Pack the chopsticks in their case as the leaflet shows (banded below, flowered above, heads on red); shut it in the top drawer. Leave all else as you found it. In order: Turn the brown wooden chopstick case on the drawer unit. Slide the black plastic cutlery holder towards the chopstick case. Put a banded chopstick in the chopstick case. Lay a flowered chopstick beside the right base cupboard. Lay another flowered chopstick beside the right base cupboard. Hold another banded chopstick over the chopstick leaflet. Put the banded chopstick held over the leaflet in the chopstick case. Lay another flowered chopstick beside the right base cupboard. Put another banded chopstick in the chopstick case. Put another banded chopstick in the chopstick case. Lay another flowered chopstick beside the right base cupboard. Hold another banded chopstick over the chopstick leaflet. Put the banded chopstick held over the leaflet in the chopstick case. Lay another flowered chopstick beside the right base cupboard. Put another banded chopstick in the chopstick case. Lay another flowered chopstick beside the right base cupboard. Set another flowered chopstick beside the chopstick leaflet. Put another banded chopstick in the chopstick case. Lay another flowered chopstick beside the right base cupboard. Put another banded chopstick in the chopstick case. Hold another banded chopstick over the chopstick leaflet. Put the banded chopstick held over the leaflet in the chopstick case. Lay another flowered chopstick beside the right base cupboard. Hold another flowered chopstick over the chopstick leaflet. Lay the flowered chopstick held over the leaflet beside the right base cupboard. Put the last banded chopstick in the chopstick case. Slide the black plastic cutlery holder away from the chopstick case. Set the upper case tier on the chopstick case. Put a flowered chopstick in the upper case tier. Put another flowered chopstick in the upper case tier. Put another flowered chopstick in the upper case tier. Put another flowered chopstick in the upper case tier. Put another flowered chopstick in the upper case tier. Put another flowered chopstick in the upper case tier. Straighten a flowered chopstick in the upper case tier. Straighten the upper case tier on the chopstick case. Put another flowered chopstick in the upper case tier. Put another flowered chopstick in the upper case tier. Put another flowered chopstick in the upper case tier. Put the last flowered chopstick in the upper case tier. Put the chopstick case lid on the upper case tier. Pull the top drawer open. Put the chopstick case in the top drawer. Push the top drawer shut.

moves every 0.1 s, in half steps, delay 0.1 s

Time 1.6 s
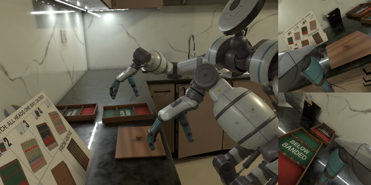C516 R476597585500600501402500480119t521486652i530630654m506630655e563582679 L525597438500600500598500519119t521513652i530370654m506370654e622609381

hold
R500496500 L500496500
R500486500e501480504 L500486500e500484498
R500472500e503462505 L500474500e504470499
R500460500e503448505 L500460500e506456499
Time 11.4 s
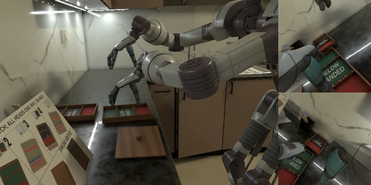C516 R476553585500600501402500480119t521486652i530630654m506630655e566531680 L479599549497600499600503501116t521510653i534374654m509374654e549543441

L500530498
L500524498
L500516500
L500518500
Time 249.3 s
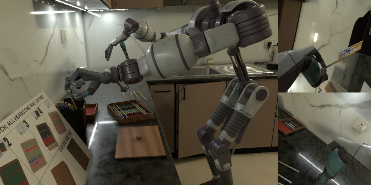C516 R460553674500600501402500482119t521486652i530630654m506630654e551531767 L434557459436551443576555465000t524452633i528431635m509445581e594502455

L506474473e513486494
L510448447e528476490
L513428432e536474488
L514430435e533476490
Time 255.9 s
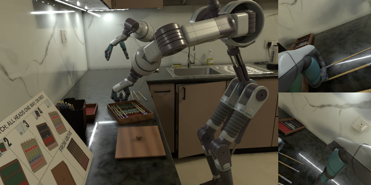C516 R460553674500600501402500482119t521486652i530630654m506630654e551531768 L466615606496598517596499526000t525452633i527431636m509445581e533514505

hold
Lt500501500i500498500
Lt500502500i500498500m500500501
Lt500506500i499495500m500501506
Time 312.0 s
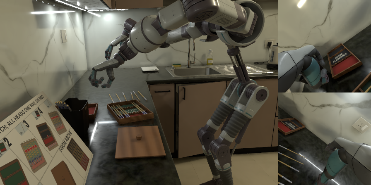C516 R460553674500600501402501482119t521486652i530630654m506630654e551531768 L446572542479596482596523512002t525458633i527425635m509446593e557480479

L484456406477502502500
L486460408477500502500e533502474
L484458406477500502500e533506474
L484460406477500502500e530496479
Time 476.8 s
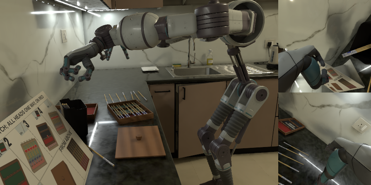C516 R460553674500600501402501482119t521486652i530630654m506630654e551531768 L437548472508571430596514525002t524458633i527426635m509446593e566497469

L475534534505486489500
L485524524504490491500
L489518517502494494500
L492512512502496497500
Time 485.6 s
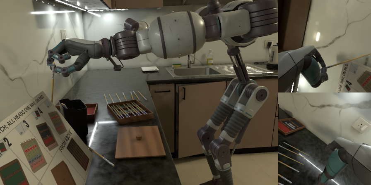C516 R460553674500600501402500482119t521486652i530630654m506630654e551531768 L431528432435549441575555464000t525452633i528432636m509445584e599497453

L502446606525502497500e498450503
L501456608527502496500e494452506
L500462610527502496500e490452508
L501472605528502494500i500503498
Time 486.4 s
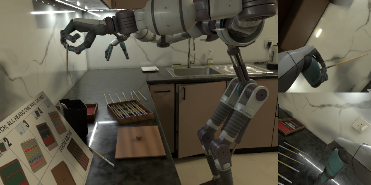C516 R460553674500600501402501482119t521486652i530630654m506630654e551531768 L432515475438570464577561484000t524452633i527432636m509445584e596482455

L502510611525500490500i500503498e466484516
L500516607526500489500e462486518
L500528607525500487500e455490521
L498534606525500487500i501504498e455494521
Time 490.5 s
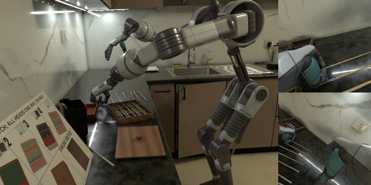C516 R460553674500600501402500482119t521486652i530630654m506630654e551531768 L435614599493595529596499527000t524454633i527431636m509445584e533518507

Lm500500507
Lm500500507
Lm500500503
L500498500m500500502
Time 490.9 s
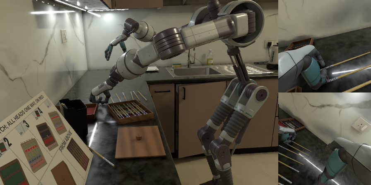C516 R460553674500600501402500482119t521486652i530630654m506630654e551531768 L435614599493595529596499527002t524458633i527425636m509446591e533518507

L500486500m500500502
L499468497
L499450494e502464489
L500438486497500501500e503454485
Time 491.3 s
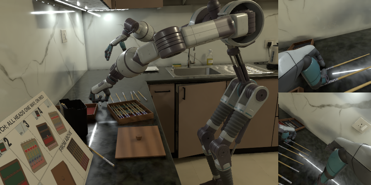C516 R460553674500600501402500482119t521486652i530630654m506630654e551531768 L435610598493595529596499527002t524458633i526425636m509446593e533517506

L502436461489500502500e509448475
L507442431481502504500e519450463
L506442413477502506500e526446457
L508442407476502508500e532446454
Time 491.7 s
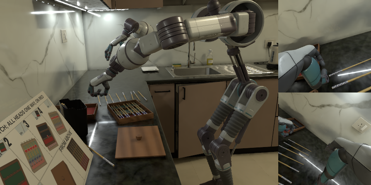C516 R460553674500600501402500482119t521486652i530630654m506630654e551531768 L435598588490597520596504526002t524458633i526425636m509446593e535507501

L508448407475502505500e532448459
L505444408475502505500e532448461
L507448409475502505500e530454465
L506450406473500504500e532456466
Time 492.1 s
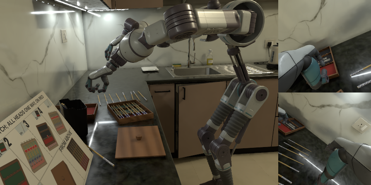C516 R460553674500600501402500482119t521486652i530630654m506630654e551530768 L437586568485599503596514523002t524458633i526425636m509446593e542497492

L506448406475500503500e532456469
L506446406475500503500e533454471
L508450407475500503500e537458469
L506452406476500501500e535464472
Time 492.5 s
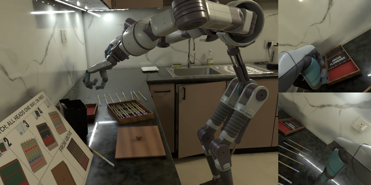C516 R460553674500600501402500482119t521486652i530630654m506630654e551531768 L438576548482597485596520520002t524458633i526425636m509446593e549488484

L506452406476498501500e532468476
L505454403474498500500e535466475
L504454405474498500500e534470477
L504456405475496498500e533472478
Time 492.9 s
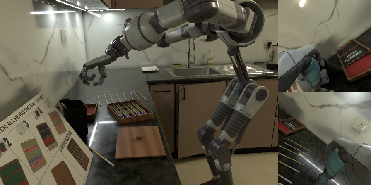C516 R460553674500600501402500482119t521486652i530630654m506630654e551531768 L439566527482593469596524516002t524458633i526425636m509446593e557480478

L506456406477496499500e531470482
L505454403477496499500e532478480
L505456403475496498500e532502473
L505460401476494496500e532510473
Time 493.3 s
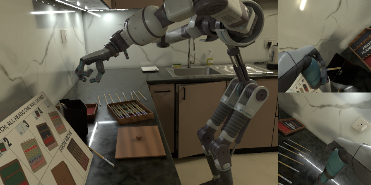C516 R460553674500600501402500482119t521486652i530630654m506630654e551531768 L440556506483587453595527514002t524458633i526425636m509446593e564475474

L505462401476494496500e530500479
L504458402476494496500e525484487
L505462403477494495500e525500483
L504462405477494495500e525514480
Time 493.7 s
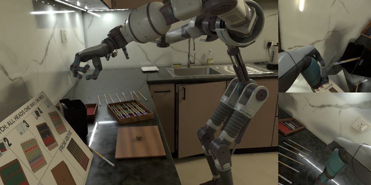C516 R460553674500600501402500482119t521486652i530630654m506630654e551531768 L441547485487578439596526514002t524458633i526425636m509446593e570475470

L505470415482494495500
L504476428485494497500
L501482451489496498500
L500486467491498499500
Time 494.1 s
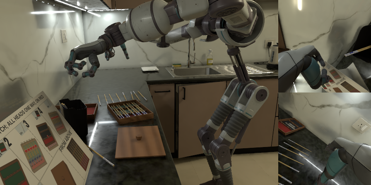C516 R460553674500600501402500482119t521486652i530630654m506630654e551531768 L442541468492570429596525515002t524458633i526425636m509446593e574477466

L500490481494498498500
L500494488
L500498493
hold
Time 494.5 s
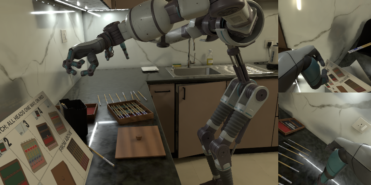C516 R460553674500600501402500482119t521486652i530630654m506630654e551531768 L442539464494568427596524515002t524458633i526425636m509446593e575477466

L500500500
hold
hold
hold
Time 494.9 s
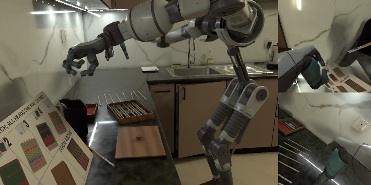C516 R460553674500600501402500482119t521486652i530630654m506630654e551531768 L442539464494568427596525515002t524458633i526425636m509446593e575477466

L485522519503492492500e462494525
L469544540505486484500e425500549
L458556554508482481500e409506563
L459556552506482483500e414514563
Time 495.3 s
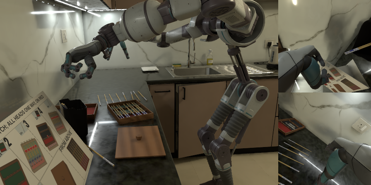C516 R460552674500600501402500482119t521486652i530630654m506630654e551531768 L439545469503570429596518521002t524458633i526425636m509446593e568476470

L466542545505484484500e427516558
L477536535504486486500e441516550
L485524524504490491500e459510538
L487516516503494495500
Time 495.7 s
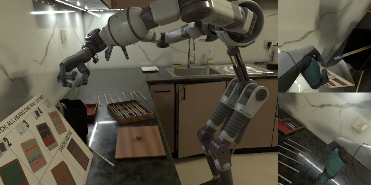C516 R460553674500600501402501482119t521486652i530630654m506630654e551531768 L433554478519572433594506533002t524458633i526425636m509446593e553480482

L492512512502496497500
L496510507
hold
hold
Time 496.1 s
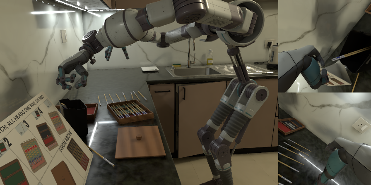C516 R460553674500600501402501482119t521486652i530630654m506630654e551531768 L432556480522572434594504535002t524458633i526425636m509446593e548481486

hold
hold
hold
L499508502499512509500t500499499i500501499
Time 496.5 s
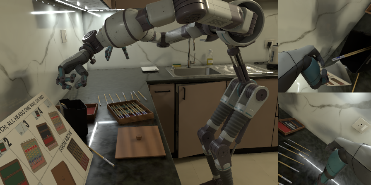C516 R460553674500600501402500482119t521486652i530630654m506630654e551531768 L432556480522572434594504535002t524458633i526425636m509446593e548481486

L498514503497524519500t500497499i500503499m500500497
L503518502495530523500t500499500i500501500m500499500
L504518500495532526500t500498499i500502499m500500498
L502520501495534526500t500500501i500500501m500500502e549518453
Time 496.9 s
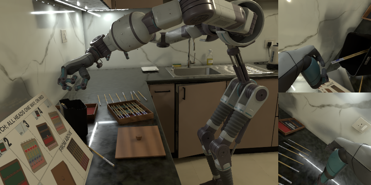C516 R460553674500600501402500482119t521486652i530630654m506630654e551531768 L431558480502572430597516519000t524457633i527427635m509446592e554482480

L502522501495534526500m500500501e550518456
L501520503496532524500
L500520500496532524500
L500522500495532526500
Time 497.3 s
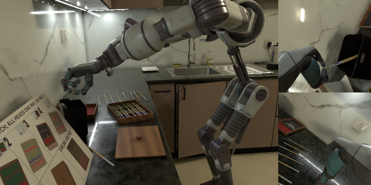C516 R460553674500600501402500482119t521486652i530630654m506630654e551530768 L430562481474567431594533497000t524457634i527427636m509446593e564486472

L501522498495534526500
L501522498495534526500
L501522498495534526500
L500524500495532526500e536548478
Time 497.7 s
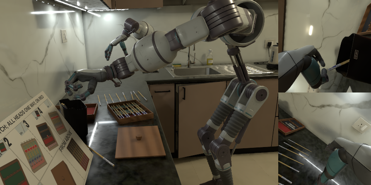C516 R460553674500600501402500482119t521486652i530630654m506630654e551530768 L428565481448558437584548475000t524457634i527427636m509446593e573495465

L499524497495532526500
L497522498495534526500
L499522494494534524500
L498524496494534524500
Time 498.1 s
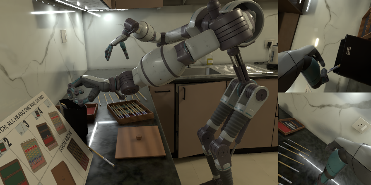C516 R460553674500600501402500482119t521486652i530630654m506630654e551531768 L427569482426545450567560456000t524457634i527427636m509446593e580505461

L499524494495534526500e507544500
L496524495496532524500
L491522496496528521500
L484520495497518512500
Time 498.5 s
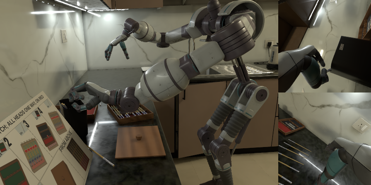C516 R460553674500600501402500482119t521486652i530630654m506630654e551531768 L426573482411530467545568442000t524457634i527427636m509446593e582514460

L479516491
L475510491
L476512489
L483510494t501501500i500500499
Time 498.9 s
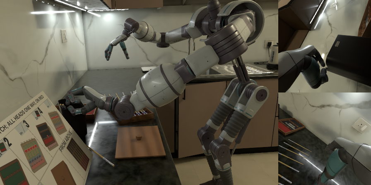C516 R460553674500600501402500482119t521486652i530630654m506630654e551531768 L421575480408526471539569439000t523455633i527427636m509446593e577517463

L492508497
hold
hold
hold
